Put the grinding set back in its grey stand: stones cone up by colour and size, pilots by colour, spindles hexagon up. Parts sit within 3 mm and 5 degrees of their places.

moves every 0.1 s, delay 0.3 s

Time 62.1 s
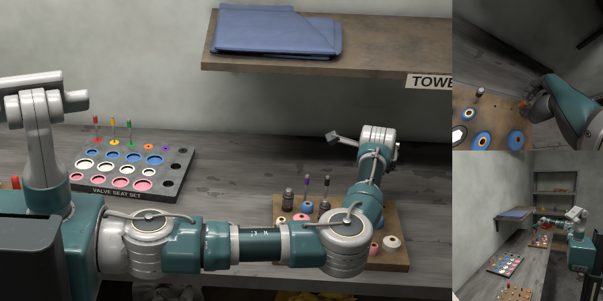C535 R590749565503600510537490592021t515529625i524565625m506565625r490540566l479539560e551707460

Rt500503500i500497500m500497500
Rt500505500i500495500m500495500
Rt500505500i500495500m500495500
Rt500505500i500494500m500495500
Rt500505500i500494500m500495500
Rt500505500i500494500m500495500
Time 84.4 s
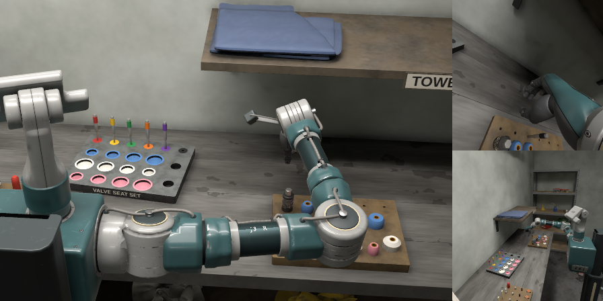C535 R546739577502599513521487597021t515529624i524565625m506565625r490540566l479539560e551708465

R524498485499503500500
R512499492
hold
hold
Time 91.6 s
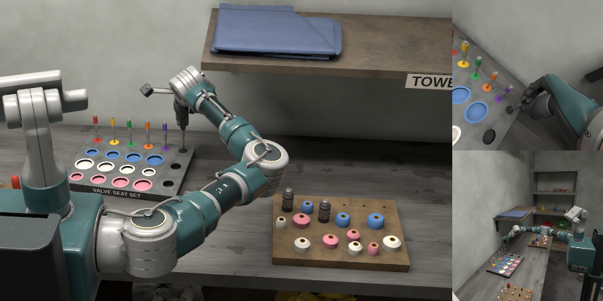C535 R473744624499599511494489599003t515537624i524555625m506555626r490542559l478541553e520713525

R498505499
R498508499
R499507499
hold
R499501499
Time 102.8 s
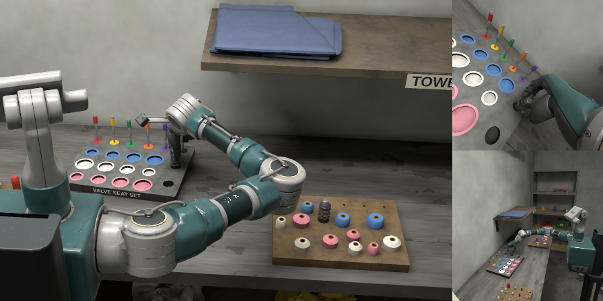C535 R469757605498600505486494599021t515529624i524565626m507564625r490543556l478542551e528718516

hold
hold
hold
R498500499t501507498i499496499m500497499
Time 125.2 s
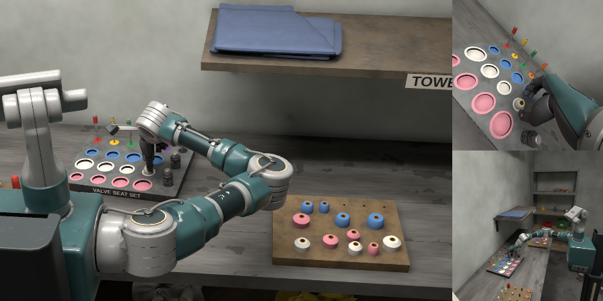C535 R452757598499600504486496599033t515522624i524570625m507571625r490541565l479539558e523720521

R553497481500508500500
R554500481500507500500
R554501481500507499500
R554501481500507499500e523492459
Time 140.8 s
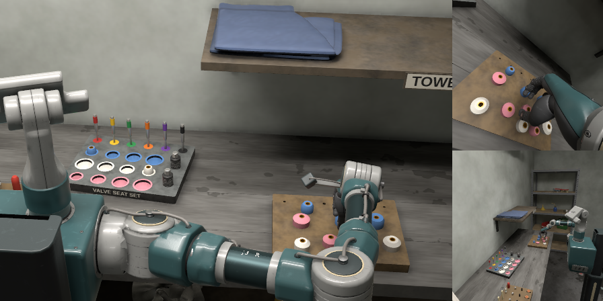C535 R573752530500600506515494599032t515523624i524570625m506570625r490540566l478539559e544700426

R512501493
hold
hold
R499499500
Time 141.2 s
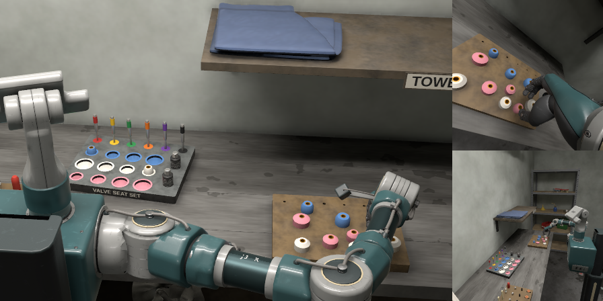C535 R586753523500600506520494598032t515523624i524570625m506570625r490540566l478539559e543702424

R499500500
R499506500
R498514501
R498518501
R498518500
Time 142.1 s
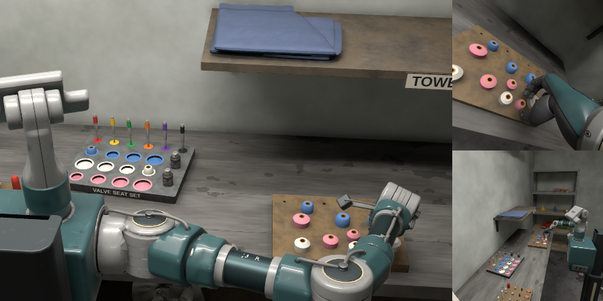C535 R587761522501600506520494598032t515523624i524570625m506570625r490540566l478539559e544702425

hold
hold
hold
hold
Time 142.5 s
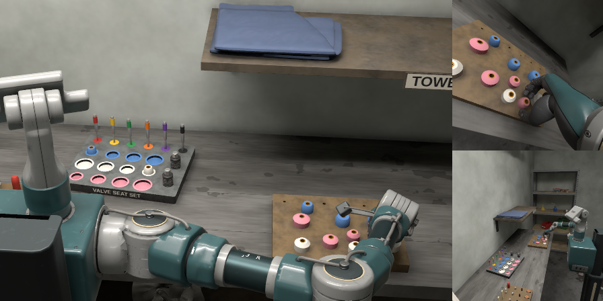C535 R587764523501600505520495598032t515523624i524570625m506570625r490540566l478539559e544702425

R498499500
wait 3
Rt500504500i500496500m500495500
hold
Ri500496500m500495500
Rt500503500i500496500m500495500
Rt500503500i500496500
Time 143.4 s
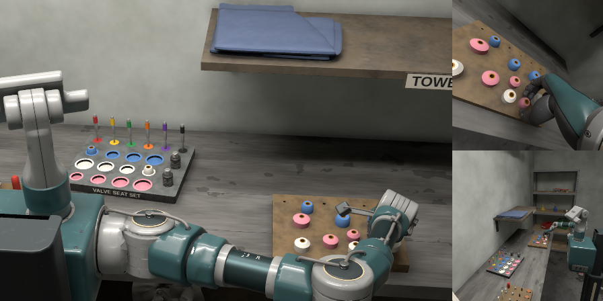C535 R587764523501600505520495598026t515526624i524567625m506567625r490540566l478539559e544702425

hold
Rt500503499i499499499m500498499
Rt501510498i499497499m500496498r500500498l501500498
Rt501516496i499494498m500493497r500500497
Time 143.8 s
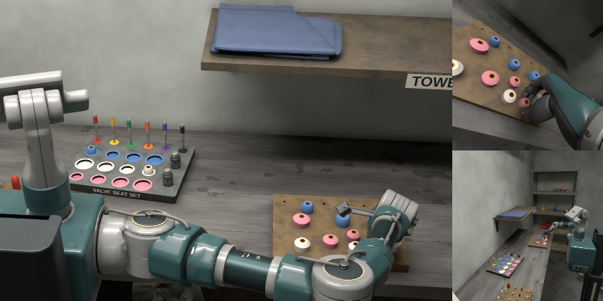C535 R587763523501600506520494598021t515527624i524564625m506563626r490540566l478539559e544702425

Rt501516495i499493498m500493497l501500497
Rt501516496i499491498m500491497r500500497
Rr500500497l501500498
Rl500500498
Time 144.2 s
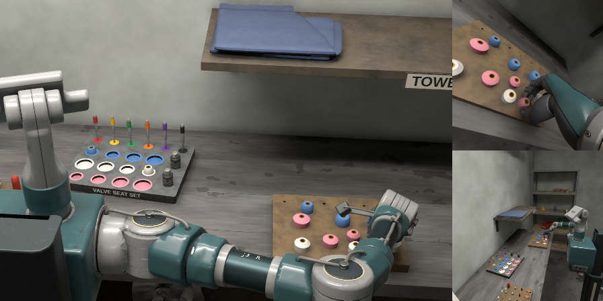C535 R587764523501600505520495598019t515530624i524564625m506563625r490540563l479539557e544702425

Rt501515495r500500497l500500498
Rt501514496i498493498m500493497l500500498
R498493500t501512496i498494498m500494497r500501497l500501498
R496481501t501511497m500494498l500501498
R487472504500499500500
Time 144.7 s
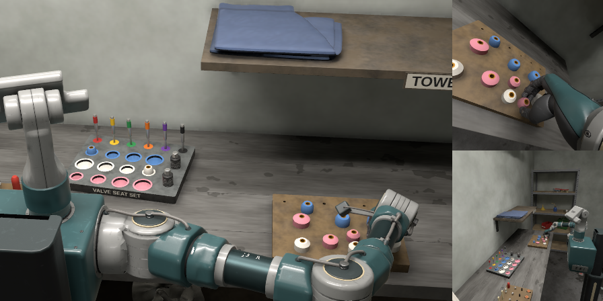C535 R587763523501600506520494598018t515529624i524563625m506562625r490540560l479539555e544702425

R473468510500498500500t501512497r499501499l500501499
R459475515500496500500t501513496l500501499
R450486518500495500500r500501499
R446497520500495500500r500502499l500501499
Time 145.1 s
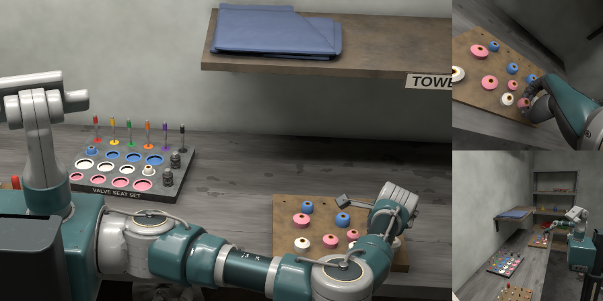C535 R583756524500600505519495598019t515529624i523563625m507562626r490541557l479540552e543701424

R444500521500495500500m499493497e504502510
R443501521500494500500
R443501521500494500500t501514496i499493498
R443501521500495500500m500493497
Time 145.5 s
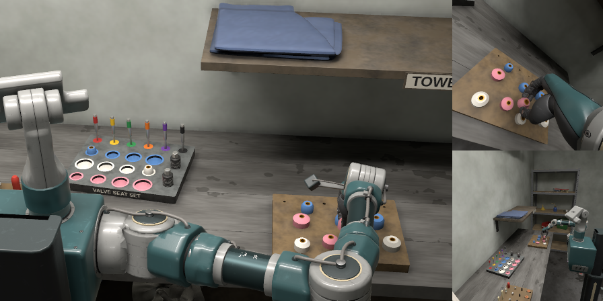C535 R566751530500600505514495599019t515529624i523563625m507562626r490542556l478542551e543699424

R443501521500495500500t501515496
R443501521500495500500
R444501521500494501500
R444501521500494501500
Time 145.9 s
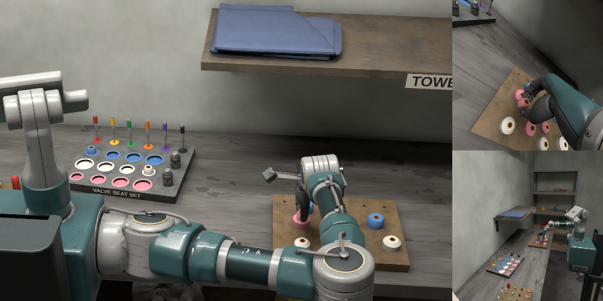C535 R541751540500600505505495600019t515529624i523563625m506562625r490543556l478542551e546700433

R443501521501495500500
R443501521501495500500
R443501521500495500500
R443501520500494500500t501514496
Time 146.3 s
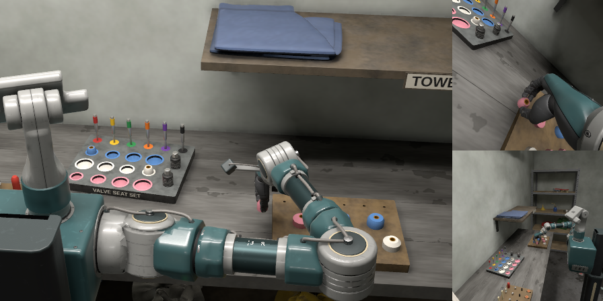C535 R521752548499600504498496600019t515529624i524563625m506562625r490543556l478542551e549703444

R443501520500494500500
R443501520501495501500e490513556
R443500520501495501500
R444500520500495500500
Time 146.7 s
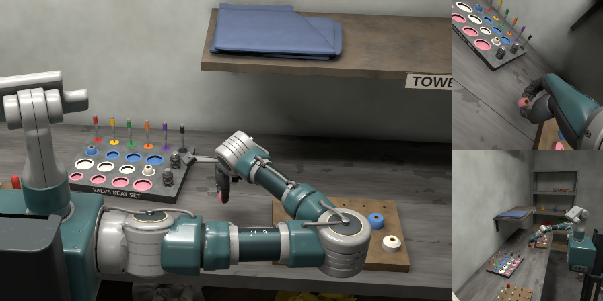C535 R498752557499600504491496599019t515529624i524563625m506562625r490543556l478542551e551710464

R444501520500495500500
R443501521500495500500
R443501520500494500500e468507552
R443501519500494500500
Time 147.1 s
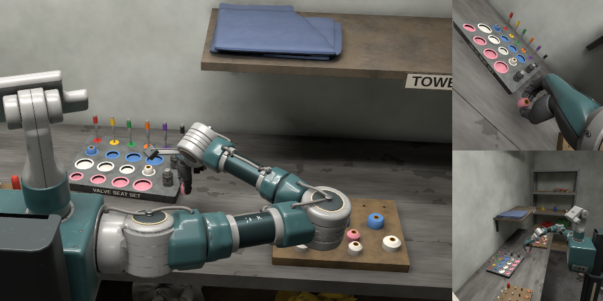C535 R475753566499600504483496598019t515529624i524563625m506562625r490543556l478542551e545715489

R444500520501495500500
R443501519501495500500
R443501520501494500500
R443501520500494500500e457501534
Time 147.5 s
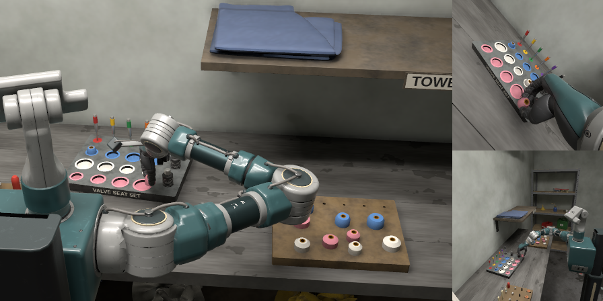C535 R452753575499600504475496597019t515529624i524563625m506562625r490543556l478542551e532719511

R444501520500495500500e454499531
R445502519500495500500e453500527
R447505518501495501500e454504522
R457509515501496501500t500513496e463506515
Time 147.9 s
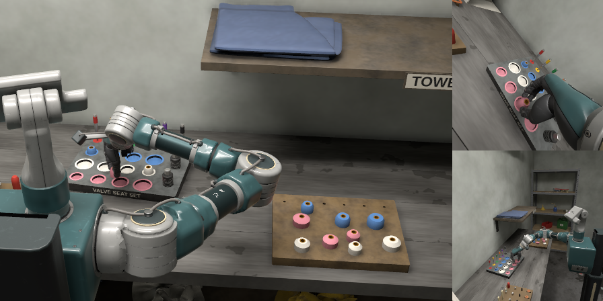C535 R429754583499600503468496595019t515529624i524563625m506562625r490543556l478542551e514721528

R471514509501497500500e474506509
R484513505
hold
R498501499500500501500
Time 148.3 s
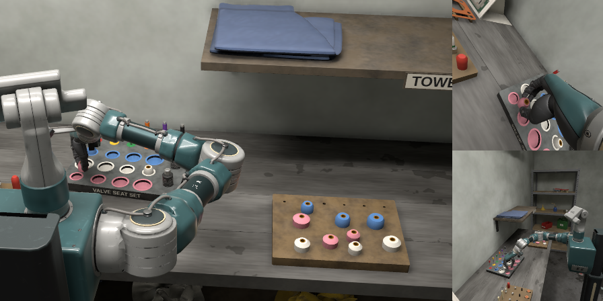C535 R408756591499600503461496592019t515529624i524563625m506562625r490543556l478542551e496721537

hold
R499500499t501514496
R499501499
R499504499
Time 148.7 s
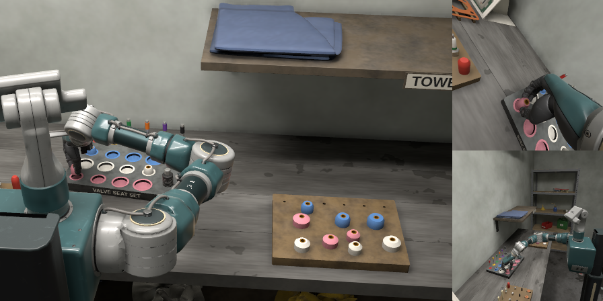C535 R404760593498600503460496592019t514529624i523563625m506562625r490543556l478542551e493723538

R499506498
R499507499
R499506499
R499506499
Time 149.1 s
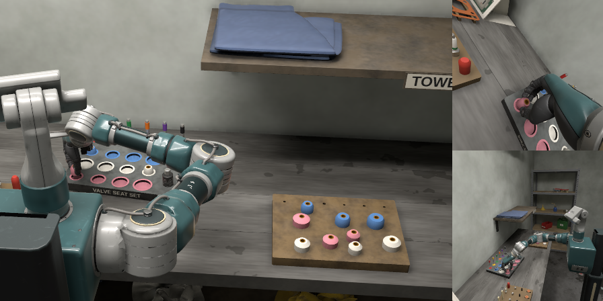C535 R404761593498600503460496592019t514529624i523563625m506562625r490543556l478542551e493724538

R499505499
hold
hold
hold
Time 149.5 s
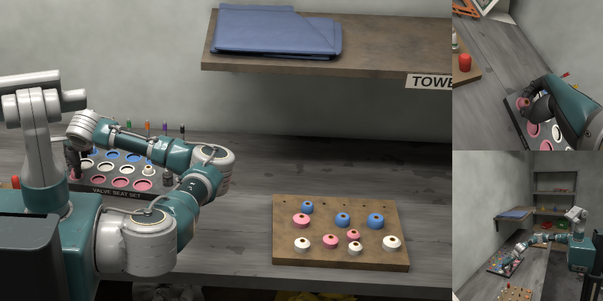C535 R404763593498600503460496592019t514529624i523563625m506562625r490543556l478542551e493725538

hold
R500499499
hold
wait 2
R499500498t501507498i500497499m500496498
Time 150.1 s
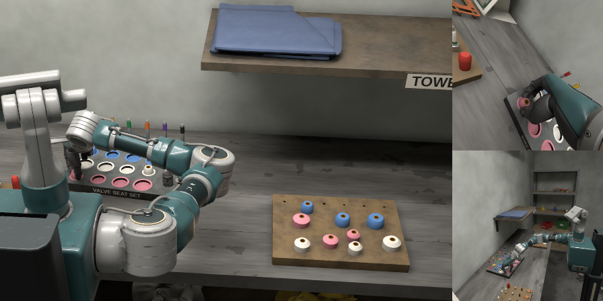C535 R404764593498600503460496592019t514529624i523563625m506562625r490543556l478542551e493725538

R499501498t499500500i500499500m500499500
Rt500499500i500501500m500501500
Rt500498500i500502500m500502500
Rt500498500i500502500m500502500
Rt500497500i500503500m500502500
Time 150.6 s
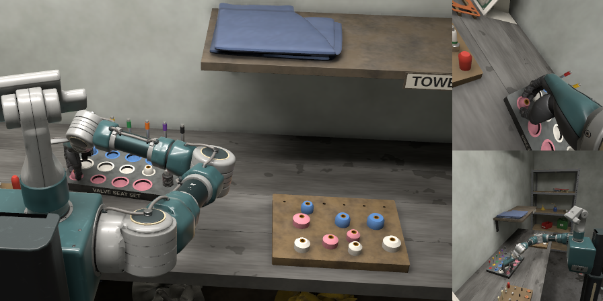C535 R404764593498600504460496592021t514528624i524564625m506563626r490543556l478542551e493725538

R499499499t500491500i500507500m500508500r500499504l501498502
Rt501490501l500499503
R499498500r500498507l501498506
R500495499t501499500r500500504l500499504
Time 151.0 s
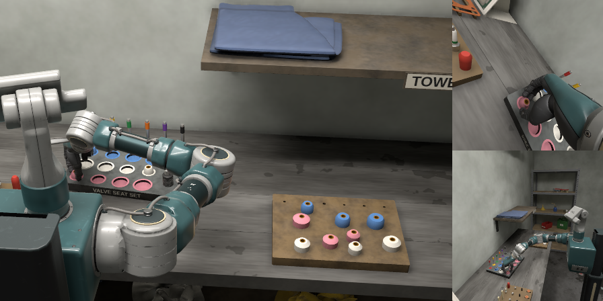C535 R405764593498600503460496592028t514525624i524568625m506567626r490543557l478542551e493725538

R504488497t500502500r500501503
R512482494r500500502l500500502
R528482489500501500500
R542486483500502500500
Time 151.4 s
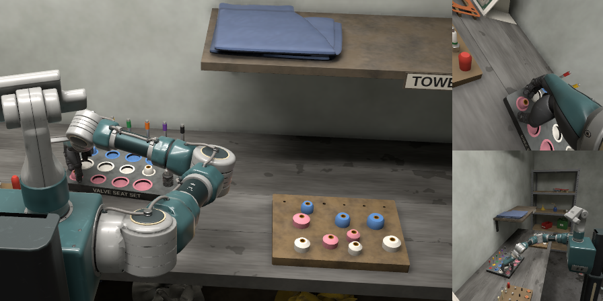C535 R405762592498600503460496592039t515519624i524572625m506573626r490542563l478540557e494724538

R552491479500502500500r500499501l501500501e547495477
R554496477500502499500e549495472
R554498477500502499500r500499501e549496467
R554498477499502500500l500499501e546497463
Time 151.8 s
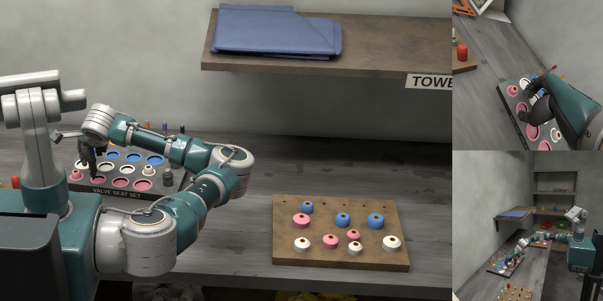C535 R418756587498600504462496592038t515520625i524572625m506573626r490541564l478540558e503723534

R555498478499502500500r500500501e544496459
R555498479e542494455
R555498480500502499500e539491452
R556498481
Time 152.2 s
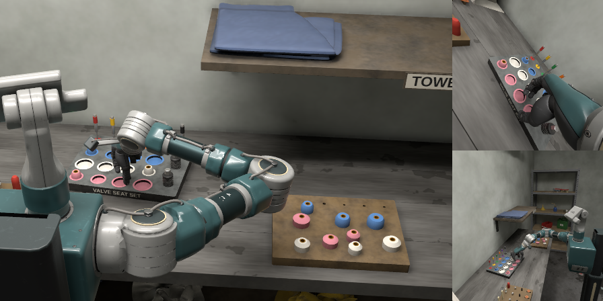C535 R440755578498600504465496593038t515520625i524572625m506573626r490540566l479539559e523721521

R556498483500502500500
R557498485499502500500
R557498486499502500500
R557498488500502499500
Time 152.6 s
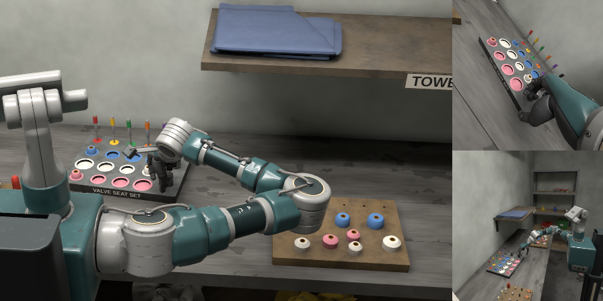C535 R464755570498600504467495594038t515520625i524572625m506573626r490540566l479539560e539718501

R558498489500502499500
R558498491500502500500
R558498493500502500500
R558498494499502500500
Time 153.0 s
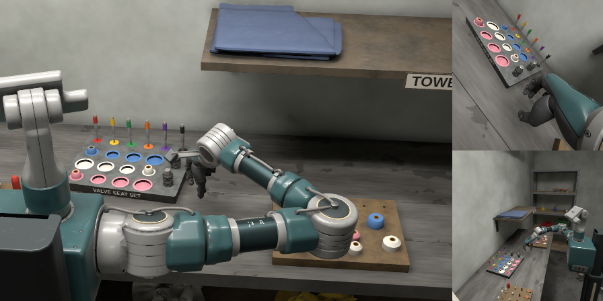C535 R490754564498600504470495595038t515520625i524572625m506573626r490540566l479539560e549712474

R558497495500502499500
R558497496500502499500
R558498496500502500500
R557498496500502500500
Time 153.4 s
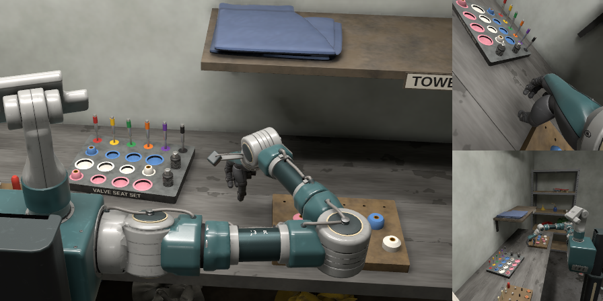C535 R512753562498600504473495596038t515520625i524572625m506573626r490540566l479539560e551709462

R556498496
R553498497500502499500
R542499498
R529499498
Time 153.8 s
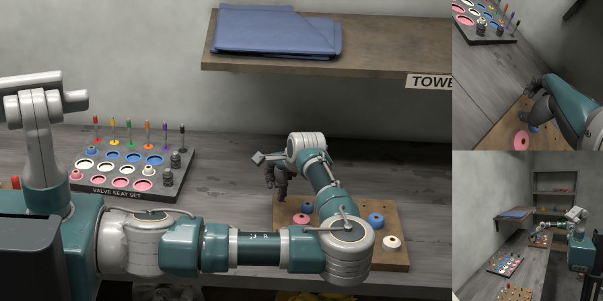C535 R539753560498600505476495597038t515520625i524572625m506573626r490540566l479539560e551706453

R515499498
hold
hold
hold
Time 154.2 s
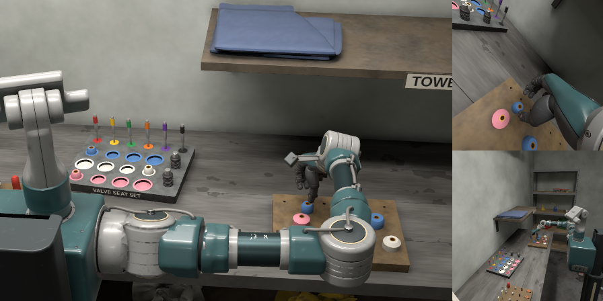C535 R553752560499600505477495597038t515520625i524572625m506573626r490540566l479539560e551706453

hold
R499507500
R498514500
R498519499
R498518499
